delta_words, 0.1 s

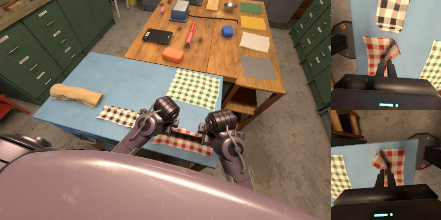R 172 565 205, 4 99 14, -26 14 -96, 8. L 10 566 249, 3 99 14, 26 -15 95, 8. Base. Camera 1518, 0 86 52, 100 0 0

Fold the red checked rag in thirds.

R left 3 down 5 near 11 tipaway 1 tipright 1 close 3 L left 3 down 5 near 12 tipaway 1 close 3 B500500500
